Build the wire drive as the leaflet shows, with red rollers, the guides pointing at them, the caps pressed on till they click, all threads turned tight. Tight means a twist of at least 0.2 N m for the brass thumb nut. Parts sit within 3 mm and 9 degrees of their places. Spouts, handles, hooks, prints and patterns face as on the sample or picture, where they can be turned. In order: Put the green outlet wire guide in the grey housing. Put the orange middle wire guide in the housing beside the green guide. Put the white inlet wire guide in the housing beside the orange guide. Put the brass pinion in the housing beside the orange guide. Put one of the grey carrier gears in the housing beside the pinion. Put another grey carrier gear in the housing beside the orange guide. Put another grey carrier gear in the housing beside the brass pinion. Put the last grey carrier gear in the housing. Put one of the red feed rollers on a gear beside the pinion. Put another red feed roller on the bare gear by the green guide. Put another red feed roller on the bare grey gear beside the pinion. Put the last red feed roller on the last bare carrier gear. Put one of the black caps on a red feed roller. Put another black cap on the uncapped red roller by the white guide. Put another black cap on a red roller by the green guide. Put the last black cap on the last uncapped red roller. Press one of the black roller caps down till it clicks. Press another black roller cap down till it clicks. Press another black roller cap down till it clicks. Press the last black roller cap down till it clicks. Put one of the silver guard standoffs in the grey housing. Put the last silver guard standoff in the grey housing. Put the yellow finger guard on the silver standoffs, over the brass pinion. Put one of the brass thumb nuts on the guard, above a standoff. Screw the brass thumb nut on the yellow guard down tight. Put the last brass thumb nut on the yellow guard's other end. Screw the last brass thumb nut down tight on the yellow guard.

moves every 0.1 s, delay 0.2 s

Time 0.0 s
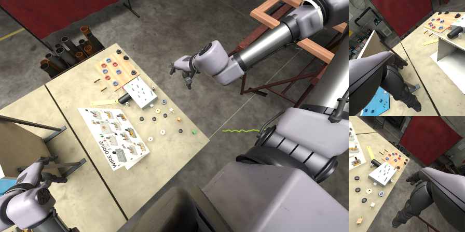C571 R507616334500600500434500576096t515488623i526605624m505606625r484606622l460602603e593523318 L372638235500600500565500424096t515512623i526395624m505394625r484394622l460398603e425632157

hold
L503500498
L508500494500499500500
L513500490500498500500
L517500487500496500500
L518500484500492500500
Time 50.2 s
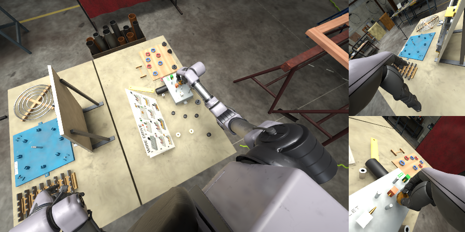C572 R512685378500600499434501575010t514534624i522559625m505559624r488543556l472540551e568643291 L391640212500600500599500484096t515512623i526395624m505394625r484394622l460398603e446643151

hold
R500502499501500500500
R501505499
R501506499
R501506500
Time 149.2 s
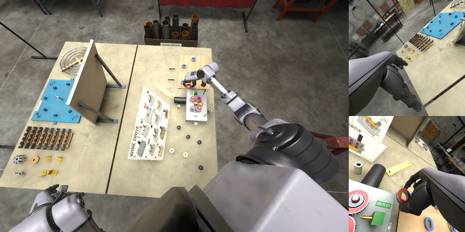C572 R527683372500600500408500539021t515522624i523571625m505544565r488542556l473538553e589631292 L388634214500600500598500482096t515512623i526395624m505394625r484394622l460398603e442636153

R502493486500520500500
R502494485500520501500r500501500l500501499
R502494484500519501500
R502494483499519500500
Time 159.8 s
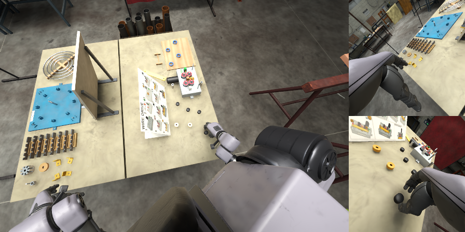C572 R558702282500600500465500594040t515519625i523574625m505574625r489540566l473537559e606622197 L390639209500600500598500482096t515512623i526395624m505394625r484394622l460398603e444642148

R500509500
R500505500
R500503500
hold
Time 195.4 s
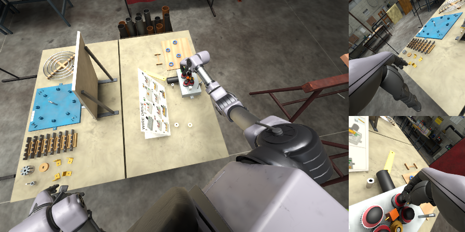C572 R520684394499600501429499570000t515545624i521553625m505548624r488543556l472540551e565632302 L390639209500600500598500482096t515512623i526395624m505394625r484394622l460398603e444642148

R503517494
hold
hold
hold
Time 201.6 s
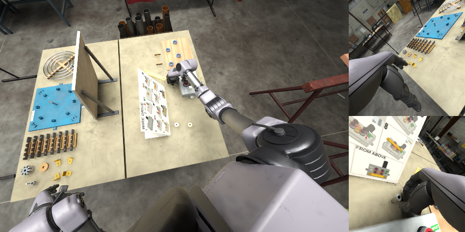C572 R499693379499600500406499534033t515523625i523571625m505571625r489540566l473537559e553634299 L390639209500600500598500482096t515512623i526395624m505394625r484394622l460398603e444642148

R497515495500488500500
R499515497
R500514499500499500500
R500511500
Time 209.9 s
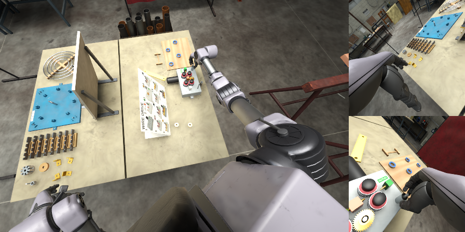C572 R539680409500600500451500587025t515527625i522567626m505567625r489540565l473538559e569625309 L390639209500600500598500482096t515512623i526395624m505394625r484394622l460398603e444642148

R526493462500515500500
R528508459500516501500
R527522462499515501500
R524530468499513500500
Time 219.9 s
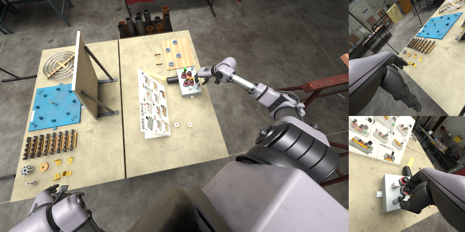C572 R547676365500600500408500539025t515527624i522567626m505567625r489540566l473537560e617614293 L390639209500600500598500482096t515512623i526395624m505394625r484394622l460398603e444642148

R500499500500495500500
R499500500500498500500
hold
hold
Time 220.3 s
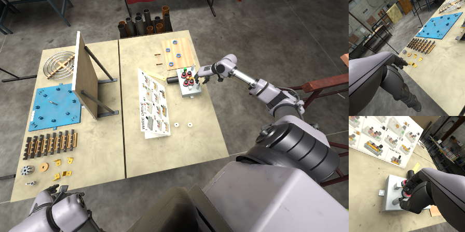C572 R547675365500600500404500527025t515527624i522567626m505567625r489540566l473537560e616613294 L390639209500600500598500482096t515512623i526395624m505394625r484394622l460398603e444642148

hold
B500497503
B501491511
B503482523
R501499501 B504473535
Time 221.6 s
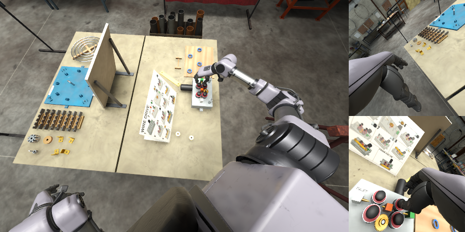C572 R541674375501600500402501521025t515527624i522567626m505567625r489540566l473537560e612613314 L393639210500600500599500488096t515512623i526395624m505394625r484394622l460398603e454641153

B511441576
B510445571
B508450565
B507456557
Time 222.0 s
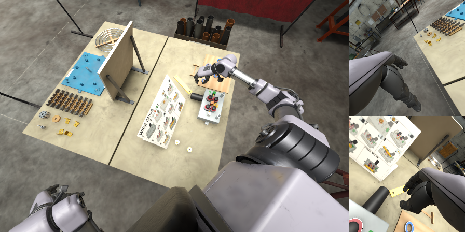C572 R541676377501600500402501522025t515527624i522567626m505567625r489540566l473537560e612614314 L392640213500600500599500487096t515512623i526395624m505394625r484394622l460398603e452643154

B505465545
B504473536
B503483523
B502492511
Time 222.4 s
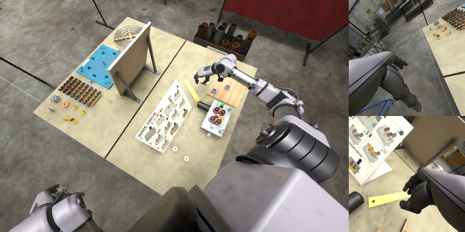C572 R543675368501600500403501524025t515527624i522567626m505567625r489540566l473537560e613613301 L391639207500600500599500486096t515512623i526395624m505394625r484394622l460398603e448642147

hold
hold
hold
hold
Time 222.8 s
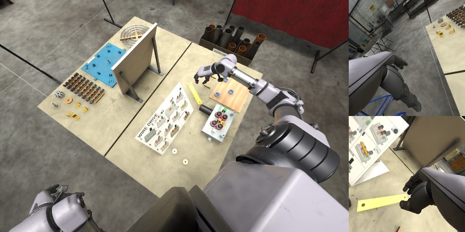C571 R540676372500600500403500525025t515527624i522567626m505567625r489540566l473537560e610614303 L386640213500600500599500484096t515512623i526395624m505394625r484394622l460398603e442643153

hold
Rt500497501i500504501m500498499
Rt500487502i501515502m500487489
Rt500474501i503528501m500479472
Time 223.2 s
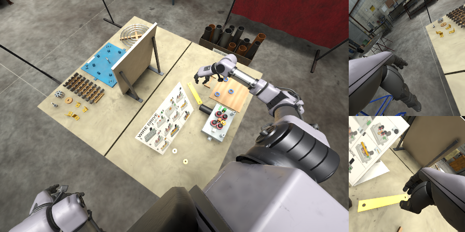C571 R548672369500600500404500526025t515527624i522567626m505567625r489540566l473537560e617611299 L392637213500600500599500483096t515512623i526395624m505394625r484394622l460398603e446639152

Rt500468498i503531498m500482460
Rt500474497i502522497m500491468
Rm500498479
hold
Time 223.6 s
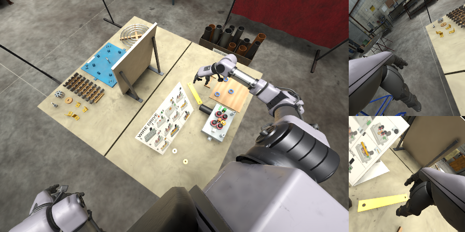C571 R548672369500600500404500526060t515497625i525599626m505544589r489540566l473537560e617611299 L392637213500600500599500483096t515512623i526395624m505394625r484394622l460398603e446639152

hold
hold
hold
Rt500503501i500499500
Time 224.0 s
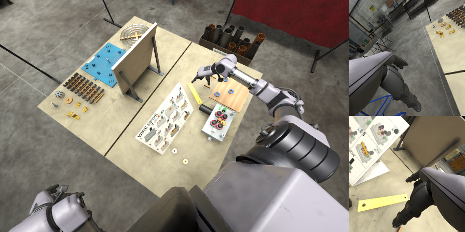C571 R548672369500600500404500526071t515487623i526603625m505543575r489540566l473537560e617611299 L392637213500600500599500483096t515512623i526395624m505394625r484394622l460398603e446639152

R499501500500497500500t500509502i499496501
R499502500500494500500t500512501i499494500
R497505501500490500500t500512500i499494499
R495509502500487500500t500510496i499494499
R493515502500484500500t500510491i499493497
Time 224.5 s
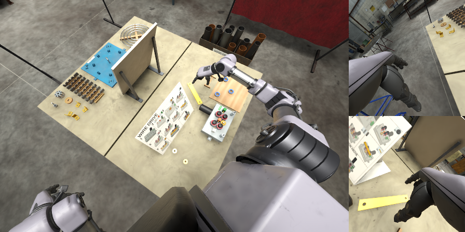C571 R548673370500600500402500519054t515500624i525594626m505543575r489540566l473537560e614613300 L392637213500600500599500483096t515512623i526395624m505394625r484394622l460398603e446639152

R493520502500483500500t500510487i499491493
R493528502500482500500t500509488i499490489
R493535502500483500500t500504494i499491487
R494540501500486500500t501503497i500497493
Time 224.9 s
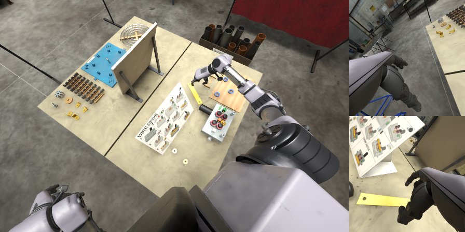C571 R545682371500600500400500495034t515514612i524582619m505543575r489540566l473537560e601622302 L392637213500600500599500483096t515512623i526395624m505394625r484394622l460398603e446639152

R496539501500490500500t501500500i500499497
R498531500500494499500t500503499i500499501m500500499l500500499
R499520500501496499500t500500499i500499498l500501500
R500510500t500501500i500498499l500501500
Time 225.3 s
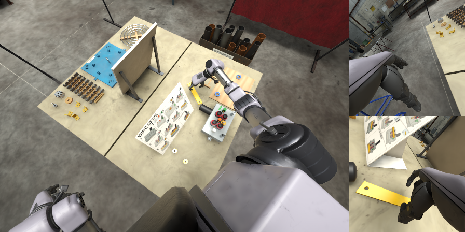C571 R543697371500600499402499479029t516516609i524578611m505543574r489540566l473537559e585627305 L392637213500600500599500483096t515512623i526395624m505394625r484394622l460398603e446639152

Rt500499500i500499499l500500501
hold
R500500500i500500499
R500501500
R500506498
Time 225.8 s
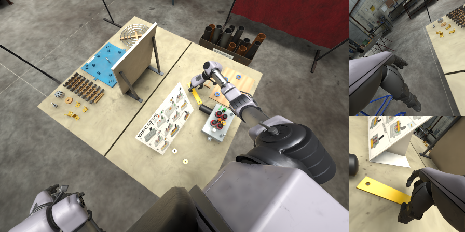C571 R543700371500600500403500477028t515516609i524576610m505543574r489540566l473538560e583628305 L392637213500600500599500483096t515512623i526395624m505394625r484394622l460398603e446639152

R501512497500501500500
R501516496
R501516496500501500500
R500514498
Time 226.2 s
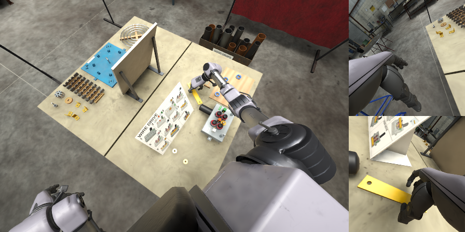C571 R543704370500600500402500478029t515516609i524576609m505543574r489540566l473538560e582628305 L392637213500600500599500483096t515512623i526395624m505394625r484394622l460398603e446639152

R500511499
R500508500
R500505500
R500503500
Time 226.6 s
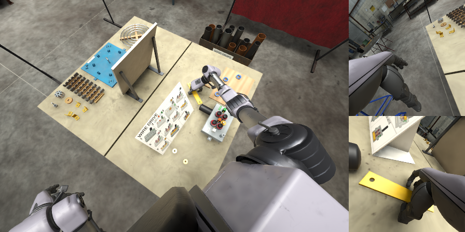C571 R543709369500600500402500478029t515516609i524576609m505543574r489540566l473538560e579629305 L392637213500600500599500483096t515512623i526395624m505394625r484394622l460398603e446639152

hold
R500502499t499500500i500500501
hold
Rt499504500i500499501
Rt500507501i500496501
hold
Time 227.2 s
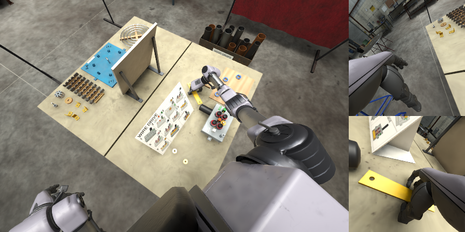C571 R543709369500600500402500478028t515516608i524575609m505543574r489540566l473538560e578629305 L392637213500600500599500483096t515512623i526395624m505394625r484394622l460398603e446639152

Rt500504500i499496500
Ri500495500
hold
Rt500498500i500500501
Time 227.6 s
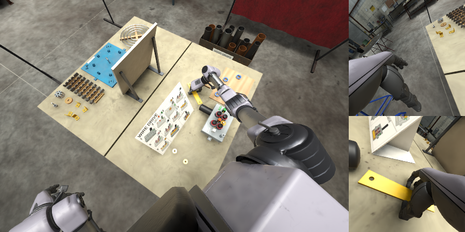C571 R543709369500600500402500478019t515523608i523570609m505543574r489540566l473538560e578629305 L392637213500600500599500483096t515512623i526395624m505394625r484394622l460398603e446639152

Rt500501500i500499500m500500499r500500499l500500499
R501501499t501503499i500497499m500500497r500500497l500500497
R501498499m500500497
R501494499t501505499i500495499m500500497r500500497l500500497
R501490500m500500497r500500497l500500498
R500489501t500505499m500500497l500500498
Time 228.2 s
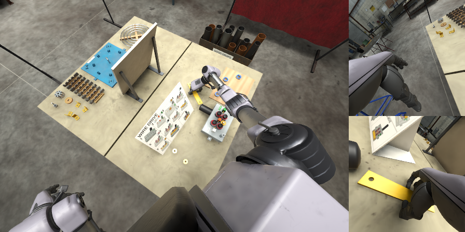C571 R543709369500600500402500478018t516523608i523569609m505543571r489540563l473538557e579629305 L392637213500600500599500483096t515512623i526395624m505394625r484394622l460398603e446639152

R500489500m500500497r500500497l500500498
R500491500t500505499i500496499m500500497l500500498
R500494500i500495499m500500497r500501497l500501498
Rm500500497l500501498
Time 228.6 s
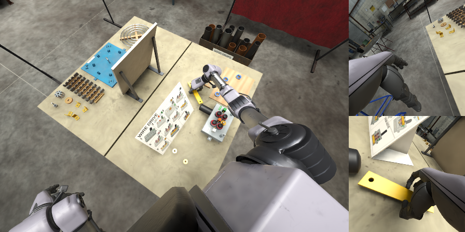C571 R543704369500600500402500478017t515524608i523569609m505543567r489540559l473538554e583629304 L392637213500600500599500483096t515512623i526395624m505394625r484394622l460398603e446639152

hold
Rt501506498m500501498r500501499l500501498
R500498500
R500491501
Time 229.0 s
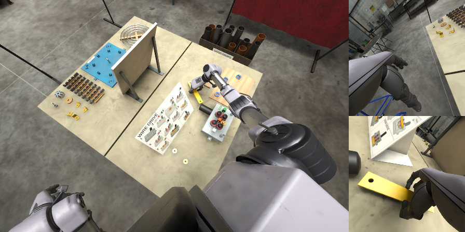C571 R543704369500600500402500478017t515523609i523568610m505544563r488541557l473539552e583629304 L392637213500600500599500483096t515512623i526395624m505394625r484394622l460398603e446639152

R501482501
R501470503500501500500
R501461505500503500500
R501455510500505500500
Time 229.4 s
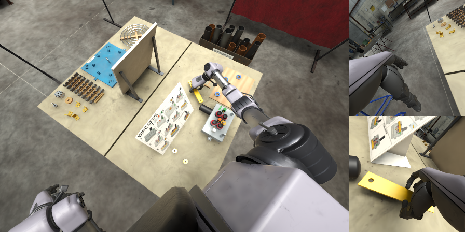C571 R543697369500600500402500479018t515524609i523568610m505544563r488542556l472539551e588628303 L392637213500600500599500483096t515512623i526395624m505394625r484394622l460398603e446639152

R502454516500507501500
R503458524499509501500
R505462531499510500500
R505470534500511500500
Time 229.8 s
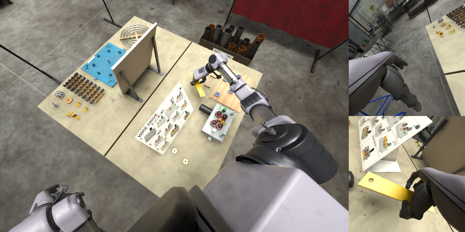C571 R544678376500600500401500489018t515524609i523568610m505544563r488542556l472539551e595621307 L392637213500600500599500483096t515512623i526395624m505394625r484394622l460398603e446639152

R505478533500511500500
R504487525500510500500
R502493516500507500500
R501498506
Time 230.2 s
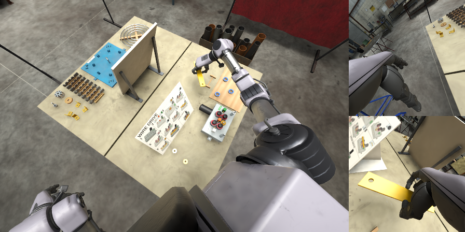C571 R546668389500600499400500504018t515524609i523568610m505544563r488542556l472539551e591616313 L392637213500600500599500483096t515512623i526395624m505394625r484394622l460398603e446639152

R500499502501501500500
hold
hold
B500501499
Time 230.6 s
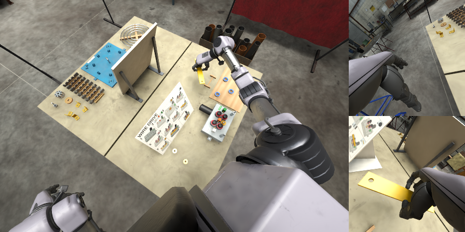C571 R546668390500600500400500507018t515524609i523568610m505544563r488542556l472539551e591616314 L392637213500600500599500483096t515512623i526395624m505394625r484394622l460398603e446639152

B499506495
B496515487
B492526477
B488536467
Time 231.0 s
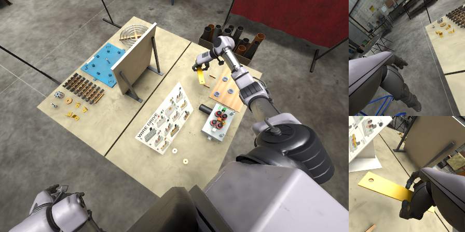C571 R548668389500600500400500508018t515524609i523568610m505544563r488542556l472539551e591616311 L391637213500600500598500482096t515512623i526395624m505394625r484394622l460398603e444639151

B484545459
B480552452
B477558446
B473560444
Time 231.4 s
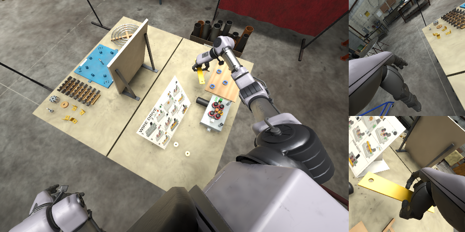C571 R551667388500600500401500511018t515524609i523568610m505544563r488542556l472539551e592615309 L390636215500600500598500480096t515512623i526395624m505394625r484394622l460398603e442639153

B470561442
B469561441
B470559444
B472555448
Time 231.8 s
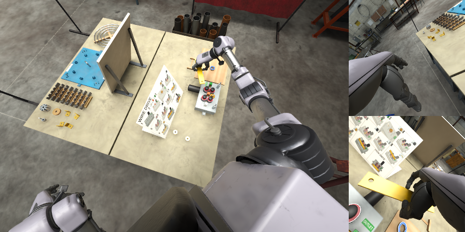C572 R547671380500600500401500511018t515524609i523568610m505544563r488542556l472539551e588618302 L385639208500600499598500479096t515512623i526395624m505394625r484394622l460398603e438642146

B474550452
B478542458
B482534466
B487525476
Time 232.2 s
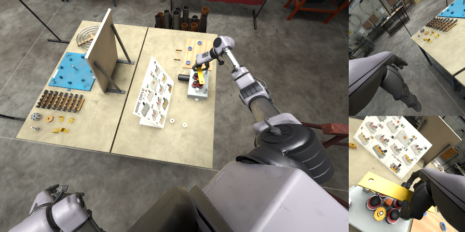C572 R554667381500600500401500512018t515524609i523568610m505544563r488542556l472539551e595614303 L391635210500600500598500479096t515512623i526395624m505394625r484394622l460398603e443638148

B492514487
hold
hold
hold
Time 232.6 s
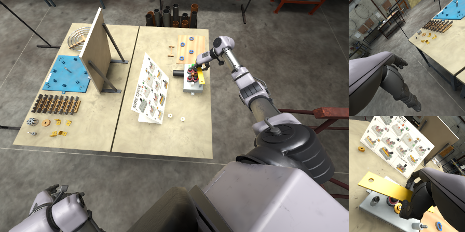C572 R545670389500600500400500507018t515524609i523568610m505544563r488542556l472539551e590618313 L390639212500600500599500483096t515512623i526395624m505394625r484394622l460398603e445641151

hold
hold
hold
R503502504499503498500
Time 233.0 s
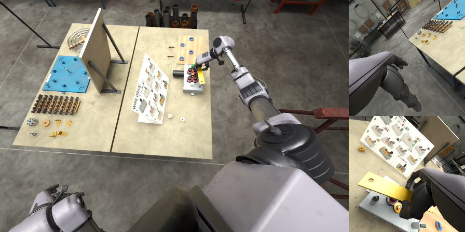C572 R545670390500600500400500507018t515524609i523568610m505544563r488542556l472539551e589618313 L391639212500600500599500483096t515512623i526395624m505394625r484394622l460398603e445642151

R506506509498506496500
R511511516498509494500
R514515520497510493500
R512516516498509493500i499494497m500501500r500501499l500501500
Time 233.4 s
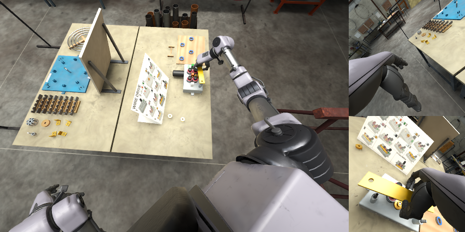C572 R548673393505600498401505515018t515524609i523568610m505544563r488542556l472539551e585617315 L390639212500600500599500483096t515512623i526395624m505394625r484394622l460398603e445642151

R508515511499507494500
R504510505
R501503502500501499500
hold
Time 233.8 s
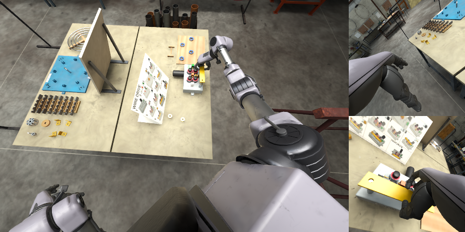C572 R552679398512599494404513524018t515523609i523568610m505545563r488543555l472540551e577616319 L391639212500600500599500483096t515512623i526395624m505394625r484394622l460398603e445642151

hold
R500501500502501501500
R500503500504502503500
R501505500
